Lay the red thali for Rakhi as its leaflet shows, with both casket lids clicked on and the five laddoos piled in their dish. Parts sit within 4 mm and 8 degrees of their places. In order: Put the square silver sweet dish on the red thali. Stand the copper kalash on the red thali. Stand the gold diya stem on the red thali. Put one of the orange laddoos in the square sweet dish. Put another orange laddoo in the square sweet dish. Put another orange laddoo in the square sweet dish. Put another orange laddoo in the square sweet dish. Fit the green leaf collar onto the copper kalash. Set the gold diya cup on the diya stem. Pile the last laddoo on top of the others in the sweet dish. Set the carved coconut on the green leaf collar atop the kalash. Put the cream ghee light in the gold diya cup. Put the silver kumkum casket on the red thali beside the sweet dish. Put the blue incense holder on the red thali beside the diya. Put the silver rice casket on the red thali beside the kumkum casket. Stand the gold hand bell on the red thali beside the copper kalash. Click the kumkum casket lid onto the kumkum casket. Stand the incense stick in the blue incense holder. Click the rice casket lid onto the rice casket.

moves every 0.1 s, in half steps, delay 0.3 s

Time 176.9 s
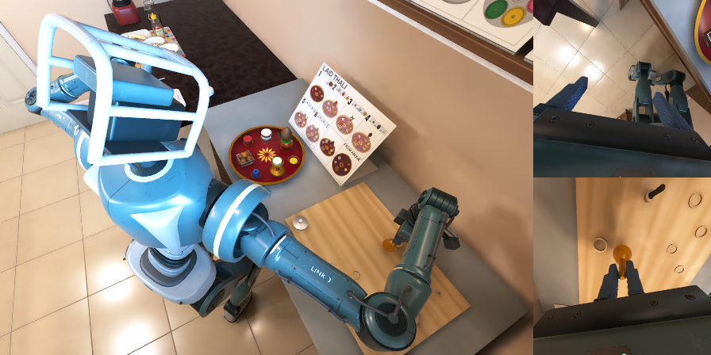C555 R595683323501600499442500419015e552627261 L396654422501600500585500448110e327626408

R434498591500464500500
R436498590500464500500
R436498590500464500500e532504571
R436498592500464500500e529500579
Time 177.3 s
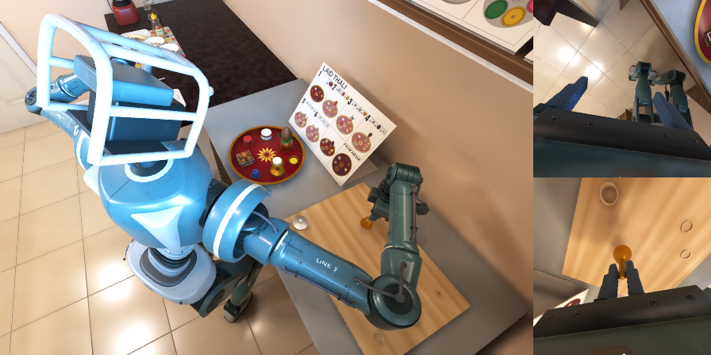C555 R579683344501600500468500405015e559629271 L396654422501600500585500448110e327626408

R434498591502464500500e526500583
R434500591502464500500
R436500592500466500500
R436500592500468500500
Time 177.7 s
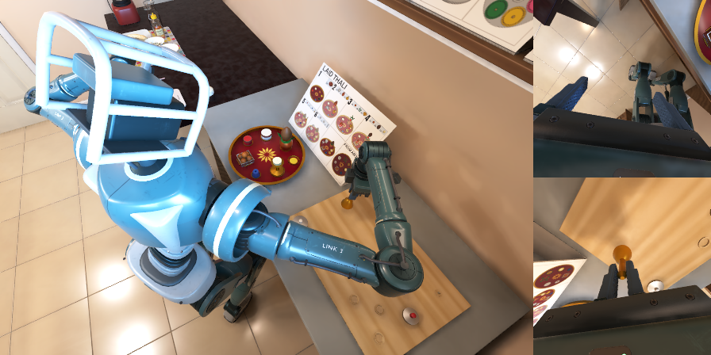C555 R567683361501600500490500400015e565629288 L396654422501600500585500448110e326626408

R434502591500468500500
R434504589502470500500e495502602
R434508591502472500500e489498600
R436510592502472500500
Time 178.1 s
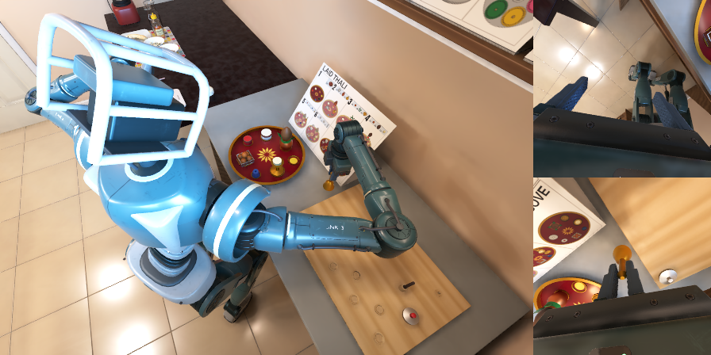C555 R552683382501600500518500402015e567631308 L396654422501600501585500448110e326626408

R436512592500474500500
R436516590500478500500
R442522580500484500500
R452526568502490500500
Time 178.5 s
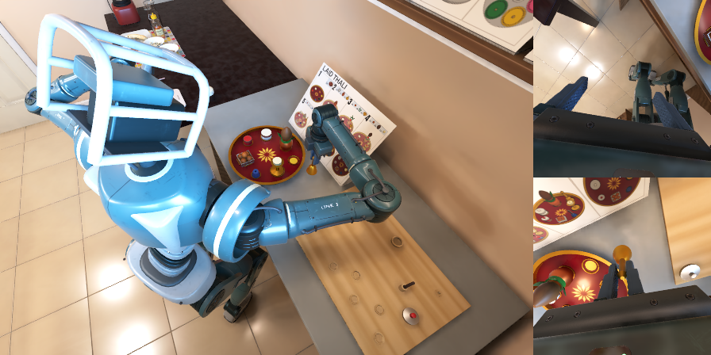C555 R540685399501600500535500406015e563631330 L396654422501600500585500448110e327627408

R469526544
R485526522
R495516507500500500500
hold
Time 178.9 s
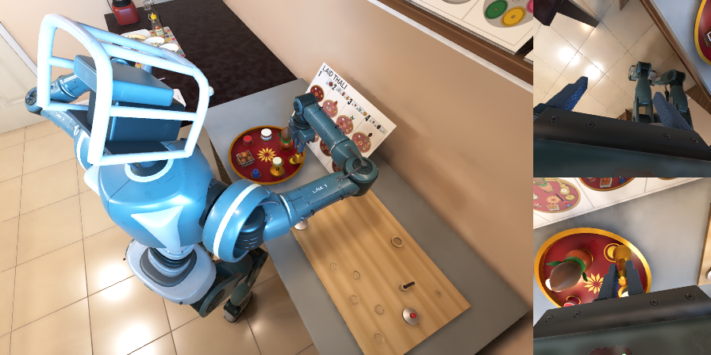C555 R528689415501600500545500410015e556634345 L396654422501600501585500448110e327626408

R500500500
hold
hold
R500504500
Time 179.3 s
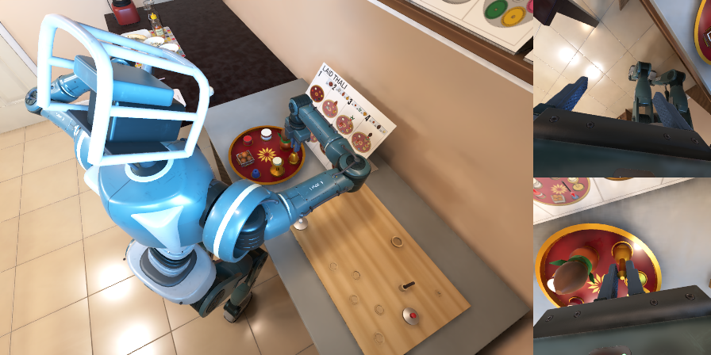C555 R527692416501600500545500411015e555635346 L396654422501600500585500448110e327626408

R500508500
R500510500
R500510500
R500512500
R500512500
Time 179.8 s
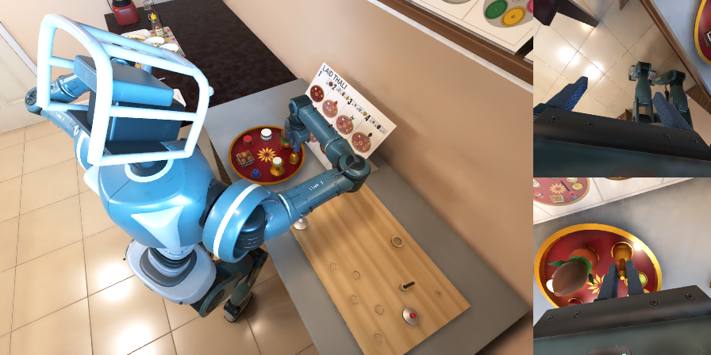C555 R527694416501600500545500411015e555636346 L396654422501600500585500448110e327627408

R500512500
R500512500
R500500500
hold
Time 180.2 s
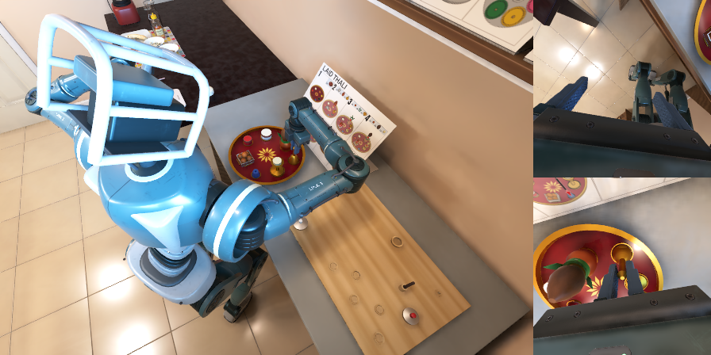C555 R527696416501600500545500411015e555637346 L396654422501600500585500448110e327626408

hold
hold
hold
hold
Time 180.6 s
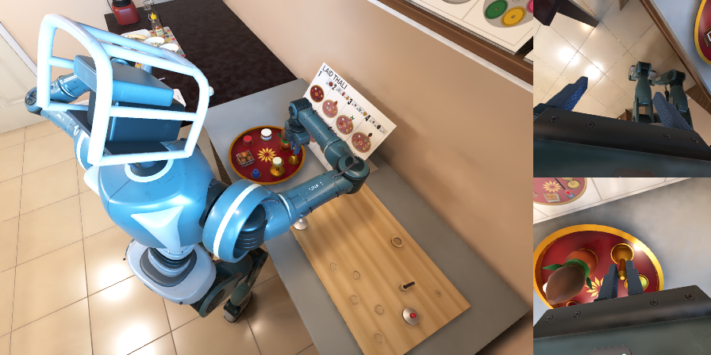C555 R527696416501600500545500411015e555637346 L396654422501600500585500448110e326627408

R500500500500500500519
hold
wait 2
R500498500
R500482500
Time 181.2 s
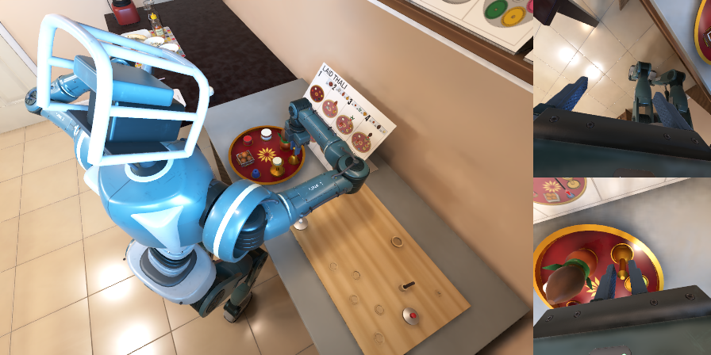C555 R527696416501600500545500411031e555637346 L396654422501600500585500448110e327627408

R500460498
R506448489
R512448475
R525456451
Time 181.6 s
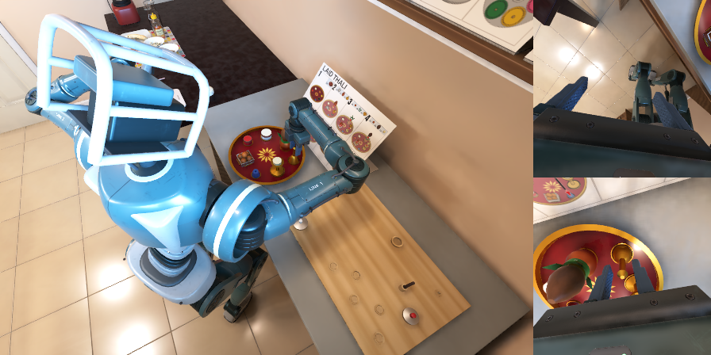C555 R527694416501600501545500411034e555636346 L396654422501600500585500448110e327626408

R538466423
R549476404
R551482400e533490398
R551490400e526490395
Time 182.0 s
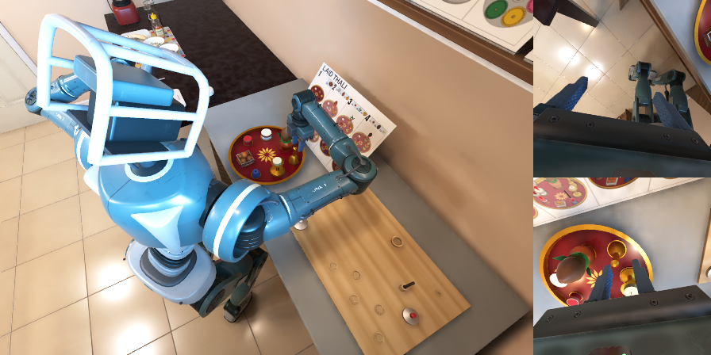C555 R531684409501600501545500411034e561632336 L396654422501600500585500448110e326627408

R551492400e518492391
R553494399e511492386
R553494399
R551498398
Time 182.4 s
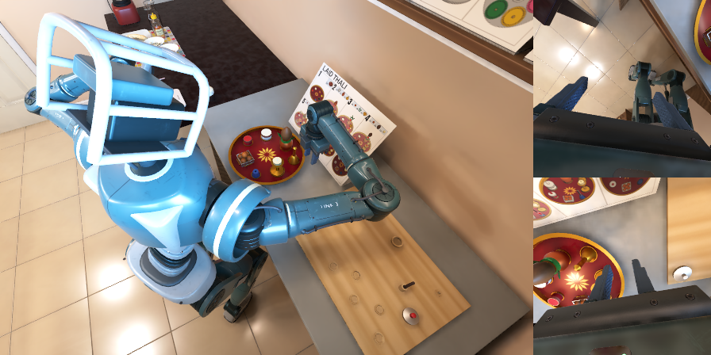C555 R542680389501600501545500410034e566631314 L396654422501600500585500448110e326626408

R551504400
R551512400
R551518400
R551520400
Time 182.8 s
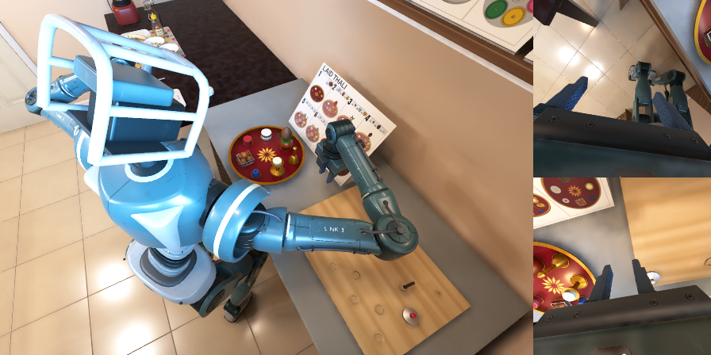C555 R553679367501600501545500411034e565630290 L396654422501600500585500448110e326627408

R551522402
R551524402
R551524402
R551522402
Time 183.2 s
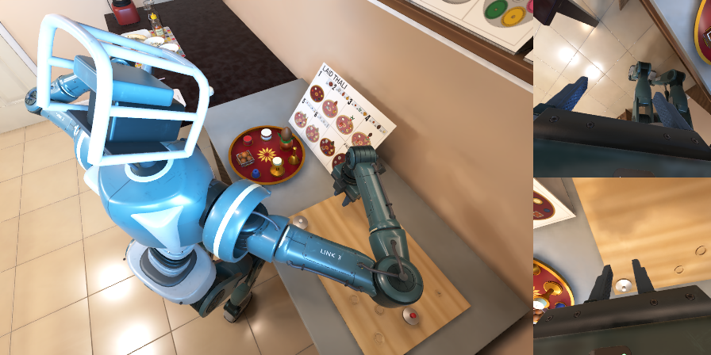C555 R563683347501600500545500411034e557628269 L396654422501600500585500448110e326627408

R551518402e451494438
R551514402
R553508401
R551506400
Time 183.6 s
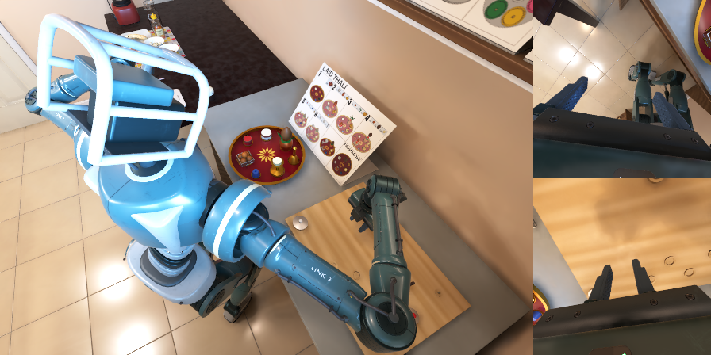C555 R574688326500600500545500411034e547626254 L396654422501600500585500448110e327626408

R551506400
R551508400e469500475
R553508399500500500500
R553512401
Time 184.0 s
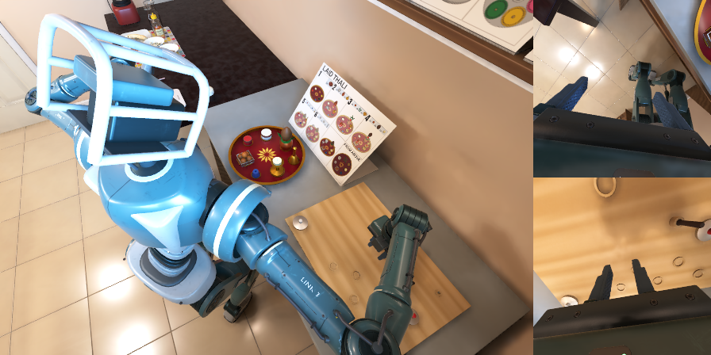C555 R585690306500600500545499411034e538624246 L396654422501600500585500448110e326626408

R551516402
R548520410
R542522421
R531524442
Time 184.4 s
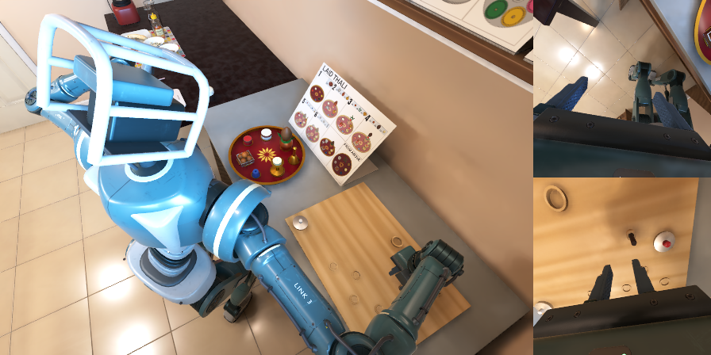C555 R596692284500600499545500411034e534624243 L396654422501600500585500448110e326626408

R519524466
R510516485
hold
hold
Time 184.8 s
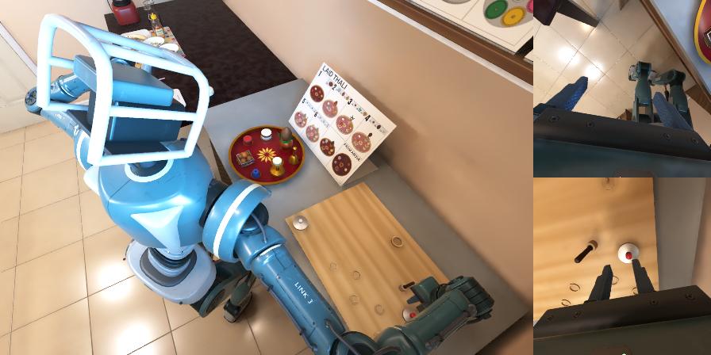C555 R603696270499600499545500411034e535624243 L396654422501600500585500448110e326626408

hold
hold
R500514500
R500528500
R500534500e506514503
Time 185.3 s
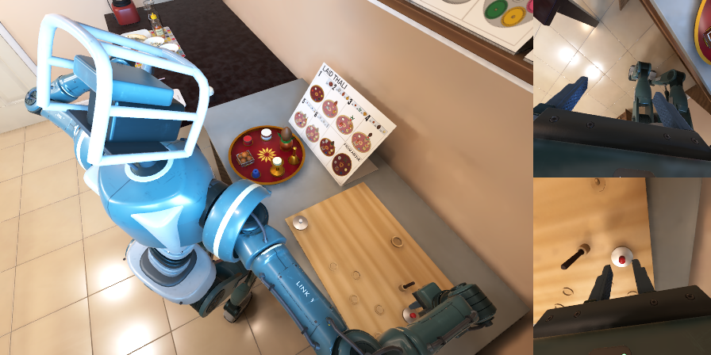C555 R604698269500600499545499411034e535625244 L396654422501600500585500448110e326626408

R500530500e504510503
R500524502
R500518500
R500510500
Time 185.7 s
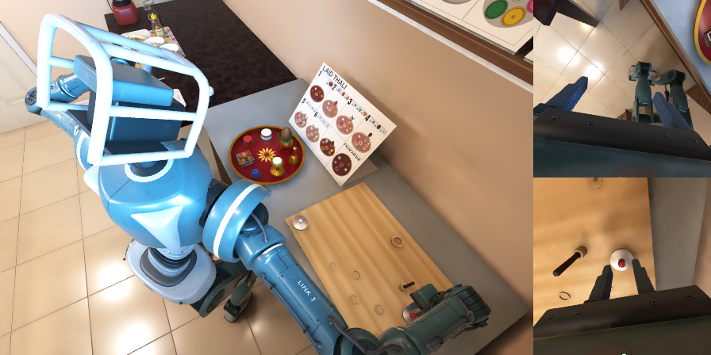C555 R604703269500600499545499411034e536626244 L396654422501600500585500448110e326627408

hold
hold
hold
R500500500500500500466
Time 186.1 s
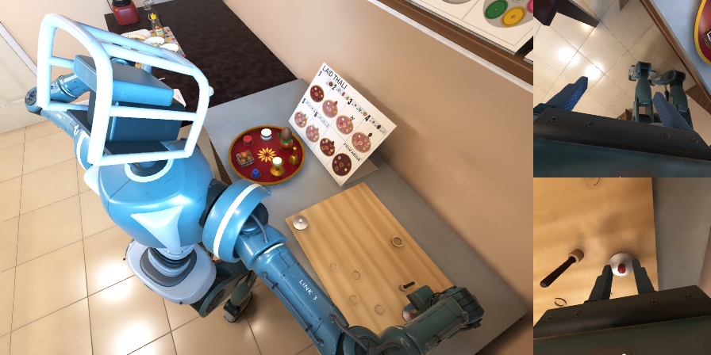C555 R604706269500600499545499411034e537626245 L396654422501600500585500448110e326626408

hold
hold
hold
hold
hold
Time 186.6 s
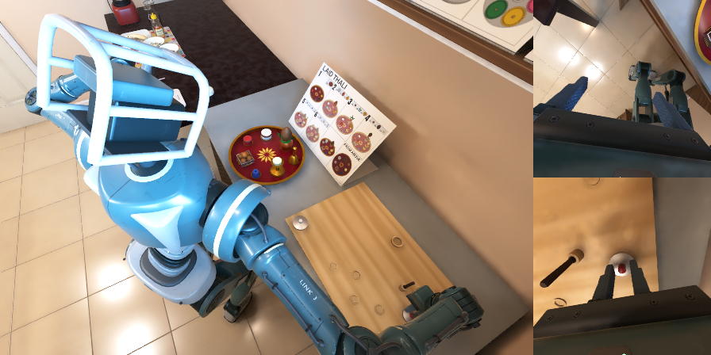C555 R604706269500600499545499411017e537626245 L396654422501600500585500448110e326626408

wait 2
R495482505
R486464514
R464460537
R442466562
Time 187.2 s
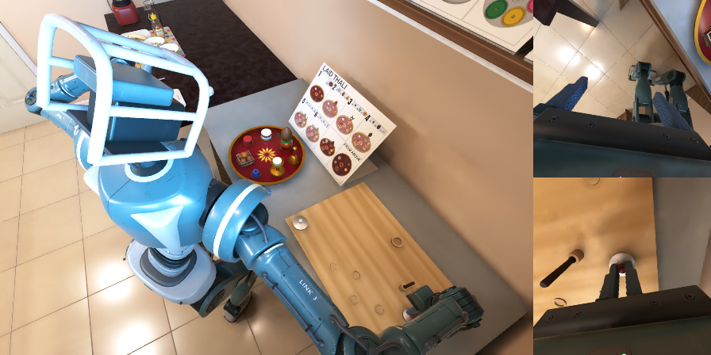C555 R604705269500600499545499411012e537626244 L396654422501600500585500448110e326626408

R430474579e476492484
R425480584e483498489
R426486588e493500495
R428490590e507498505
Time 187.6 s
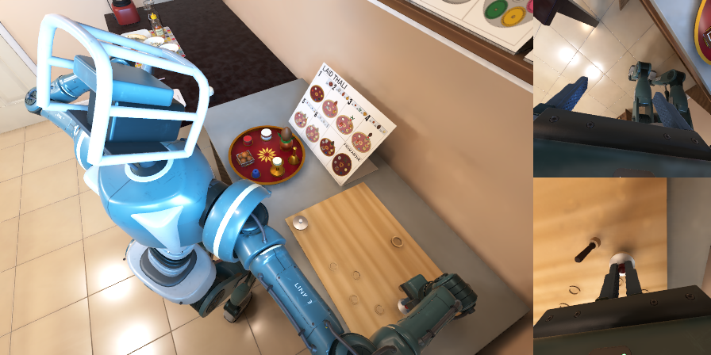C555 R595698278501600499545499411012e532624241 L396654422501600500585500448110e327627408

R430494593e517500511
R429496595e526504518
R429496595e536508528
R431496595e544510533
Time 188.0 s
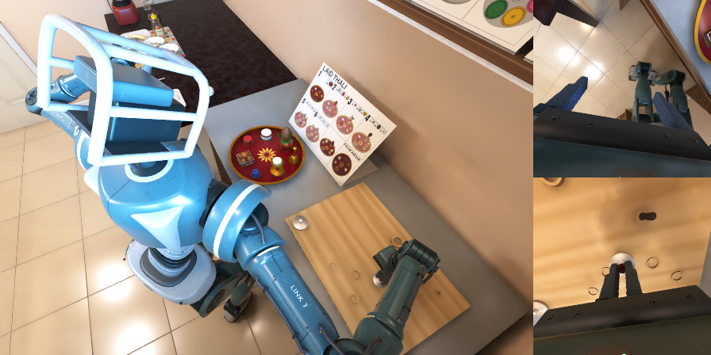C555 R579695299501600499545499411012e532623242 L396654422501600501585500448110e327626408

R436498594
R436498594
R435494596
R437490596500500500500
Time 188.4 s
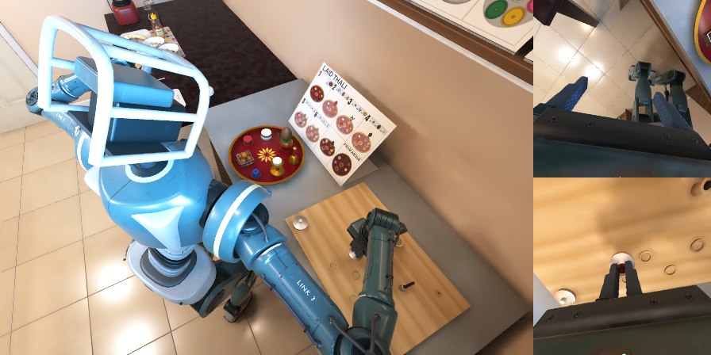C555 R566695316501600500545499411012e541625248 L396654422501600501585500448110e327626408

R439488596
R439484596
R439482598
R439480598
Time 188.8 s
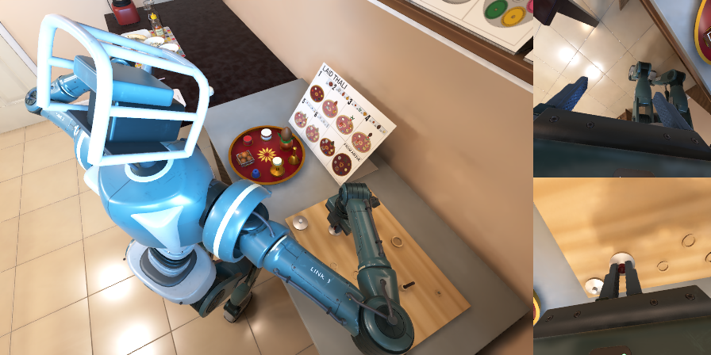C555 R551693339501600500545499411012e554628264 L396654422501600500585500448110e327627408

R439480598e540504627
R439480596
R439480596
R439484596
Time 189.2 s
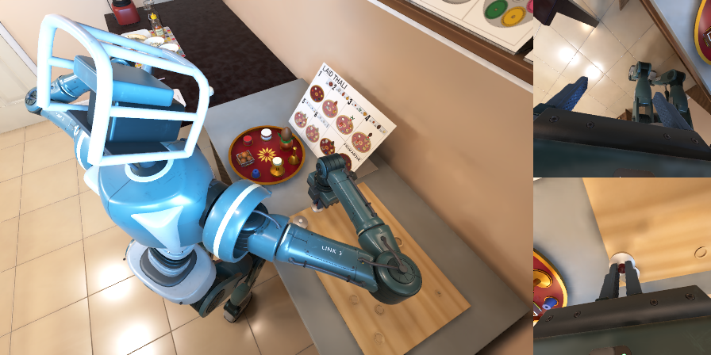C555 R540690356501600500545500411012e565631288 L396654422501600501585500448110e327626408

R439486598
R437488598
R435492596
R435496596
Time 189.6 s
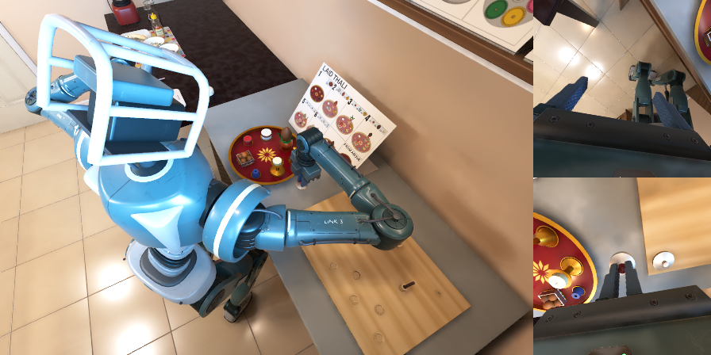C555 R527686377501600500545500411012e566631316 L396654422501600501585500448110e327626408

R435500596e456496609
R433502595
R431506595
R431510595
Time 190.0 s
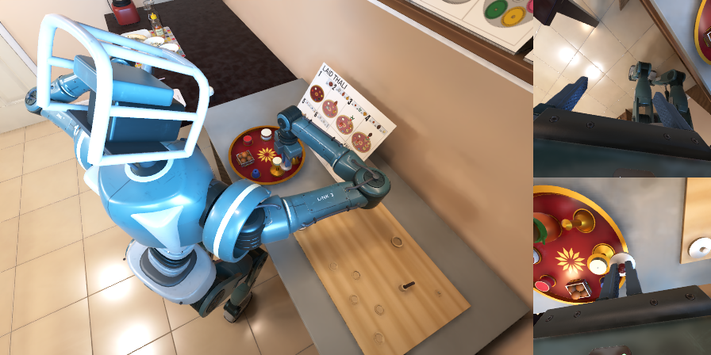C555 R513685397501600500545500411012e559632340 L396654422501600501585500448110e327626408

R432512593
R430514591
R428520588e414502574
R429526584
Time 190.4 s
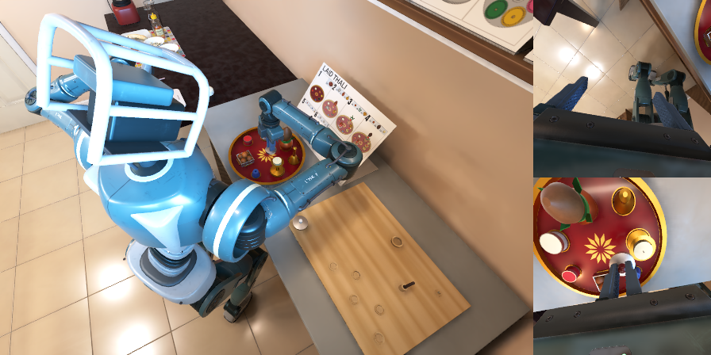C555 R499686416501600500545500411012e545632360 L396654422501600501585500448110e327626408

R436532577
R444538564
R463538543
R480532523
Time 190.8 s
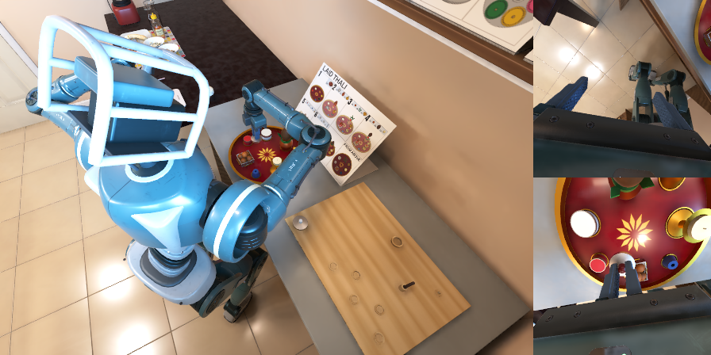C555 R484690434501600500545499411012e526634374 L396654422501600500585500448110e327627408

R497520510
R499508504
hold
hold
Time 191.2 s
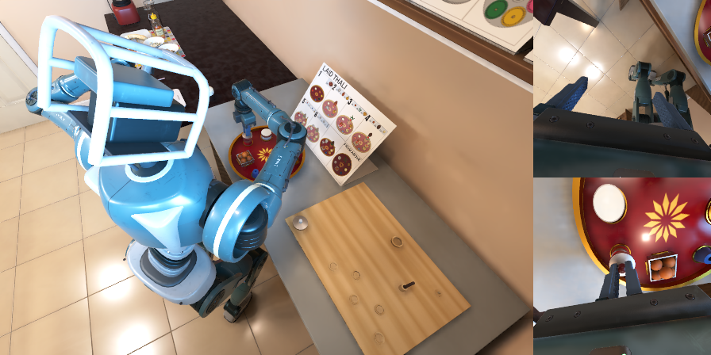C555 R477697442501600501545500411012e517637378 L396654422501600501585500448110e327627408

R502502498
R502506498
R502510500
R500512502
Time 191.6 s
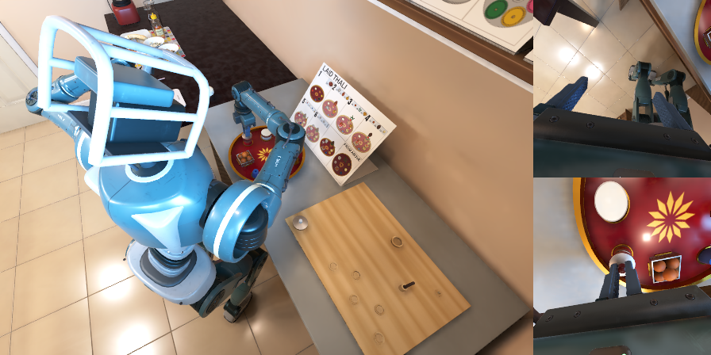C555 R477697442501600501545500411012e517638378 L396654422501600500585500448110e327627408

R500512500
R500512500
R500512500
R500512500
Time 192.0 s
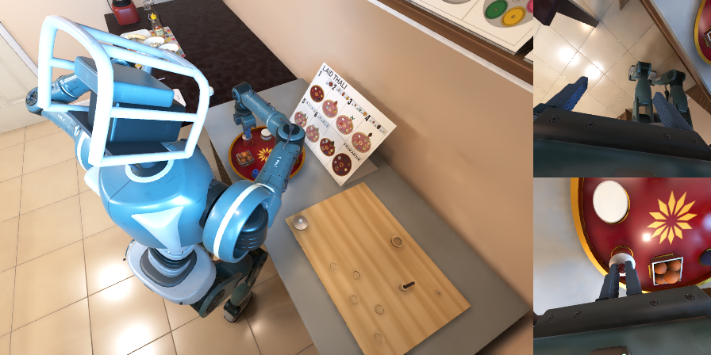C555 R477700442501600501545500411012e517639378 L396654422501600500585500448110e327627408

R500512500
R500512500
R500516500
R500522500
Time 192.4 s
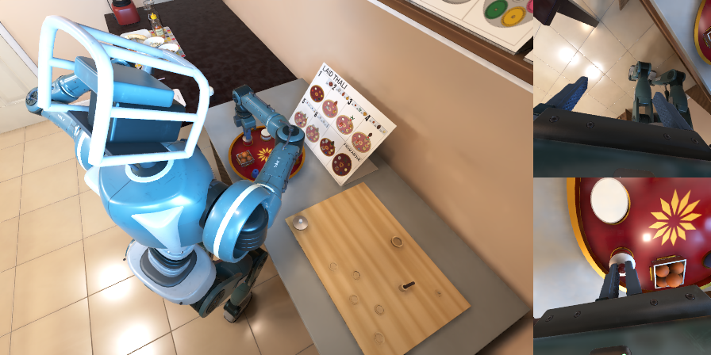C555 R477702442501600501545501411012e517640378 L396654421501600501585500448110e327627408

R500524500
R500500500
hold
hold
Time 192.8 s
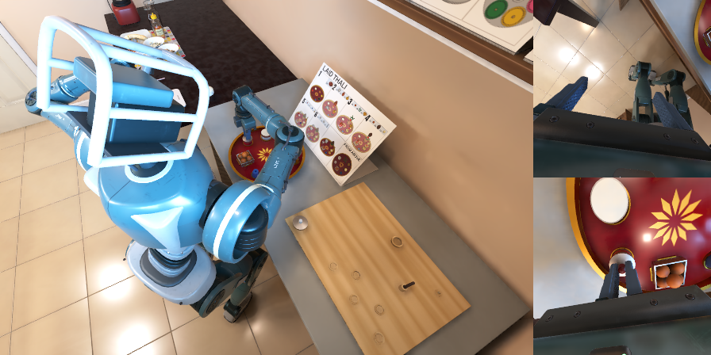C555 R477702442501600501545501411012e516640378 L396654421501600501585500448110e327627408

hold
hold
hold
R500498500500500500518
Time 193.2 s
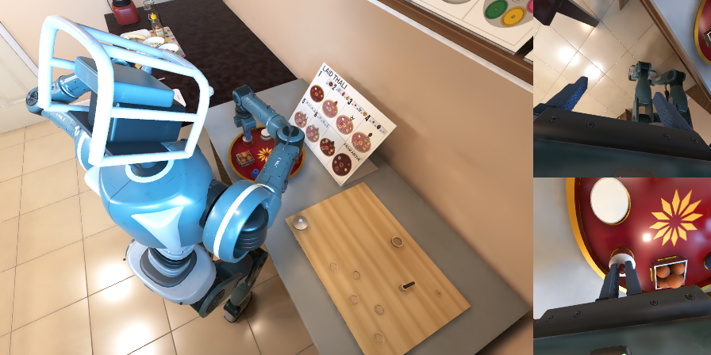C555 R477702442501600501545500411012e517640378 L396654422501600500585500448110e327627408

hold
hold
hold
R500494500
R500474498
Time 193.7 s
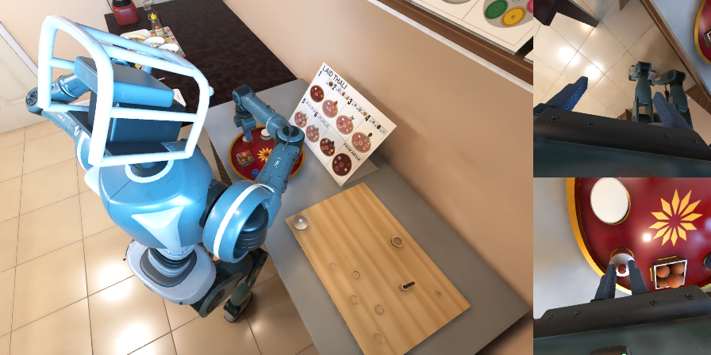C555 R477702442501600501545500411030e517640378 L396654422501600500585500448110e327627408

R510458489
R529454466
R549462441
R564470423e595486447
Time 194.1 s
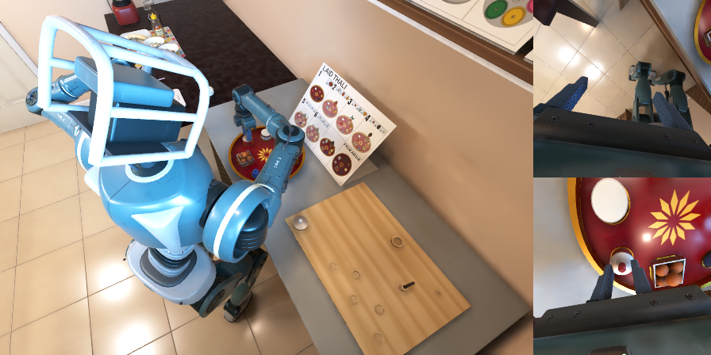C555 R477699442501600501545500411030e518638377 L396654422501600500585500448110e327627408

R571478416e597486435
R574484410e591490429
R574490408e584496422
R574492410e577496416
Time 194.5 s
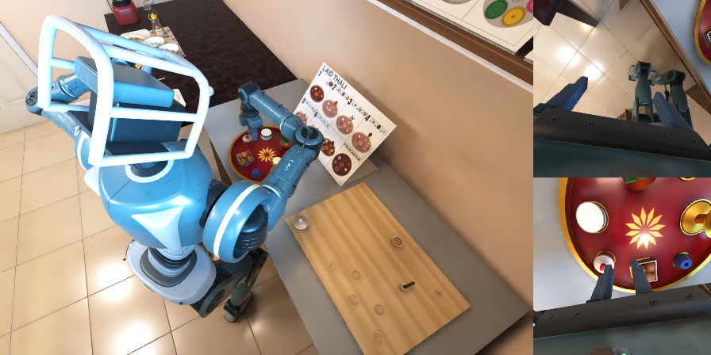C555 R488691429501600501545501411030e536635367 L396654422501600500585500448110e327627408

R574494410e570494411
R574496408
R574496408
R574498408
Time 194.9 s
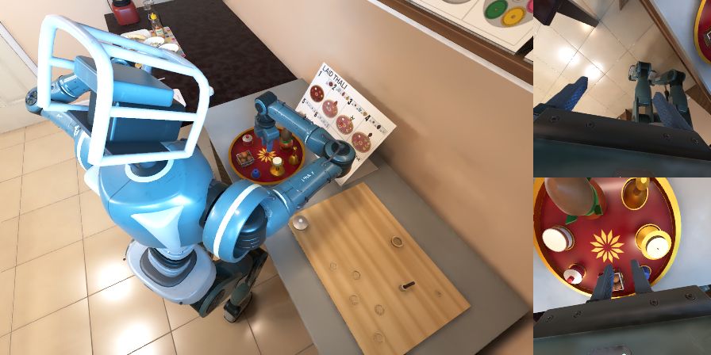C555 R503689411501600501545501411030e553634350 L396654422501600500585500448110e327627408

R574496410
R572492410
R572488410
R572482412e514480379
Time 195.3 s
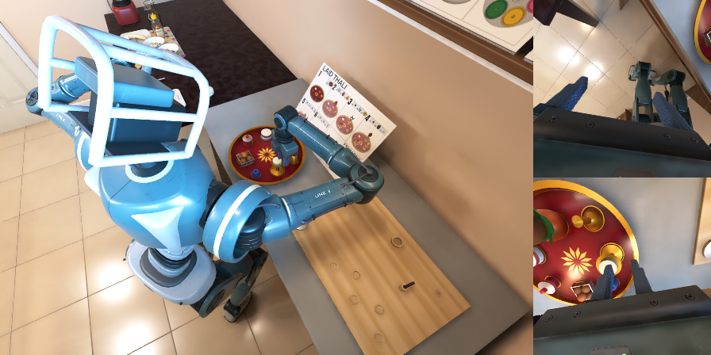C555 R520688390500600501545501411030e564634327 L396654422501600500585500448110e327627408

R572480412
R571478414
R571476414
R572476412
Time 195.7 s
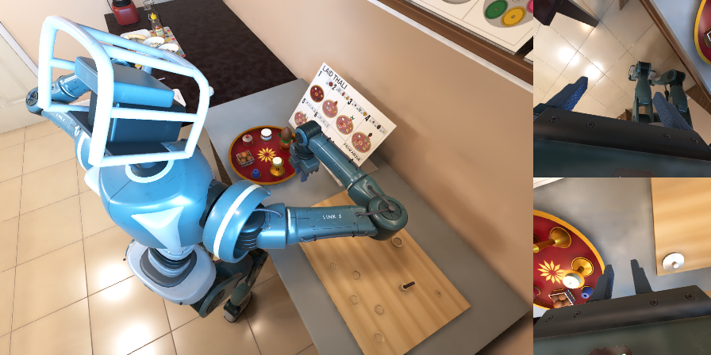C555 R533685374500600501545501411030e567631302 L396654422501600500585500448110e327627408

R570478413
R572480412
R573484414
R574488412
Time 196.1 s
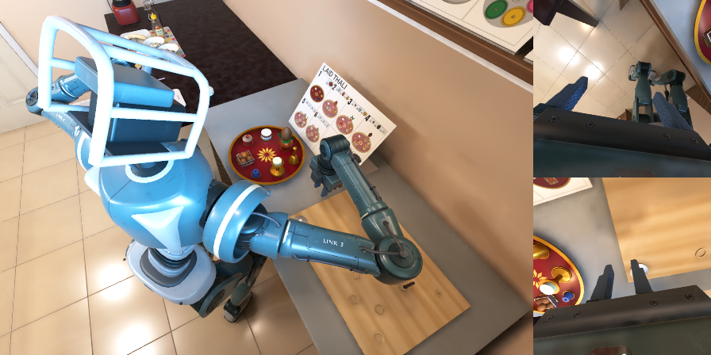C555 R550679353500600501545500411030e562629278 L396654422501600500585500448110e327627408

R572494412
R572498412
R574502412e458500445
R574504412e460504454
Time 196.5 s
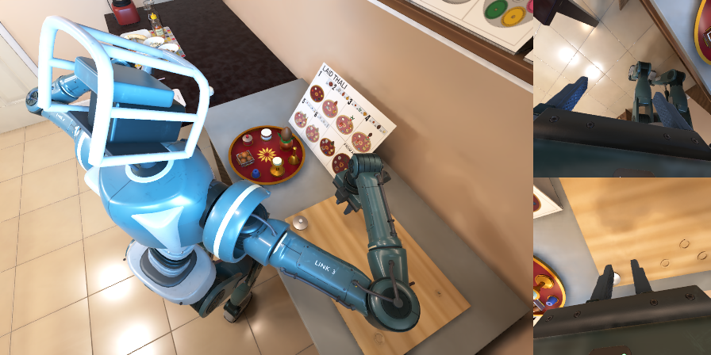C555 R564677337500600500545500411030e552628260 L396654422501600500585500448110e327627408

R574506412e465504462
R574508412
R574510412
R574514412
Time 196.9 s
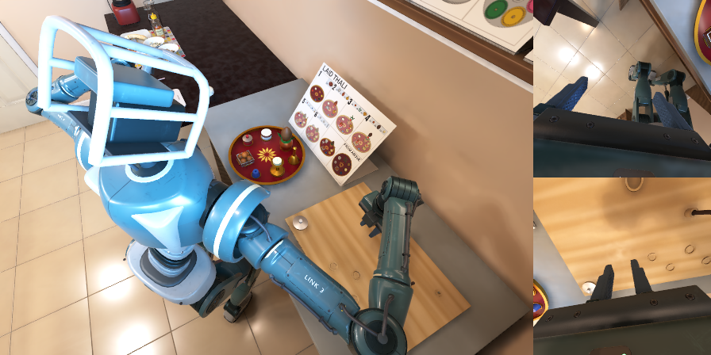C555 R579677318500600500545500411030e544628250 L396654422501600500585500448110e327627408

R571518416
R564522423500500498500
R552524439e502506500
R534524459
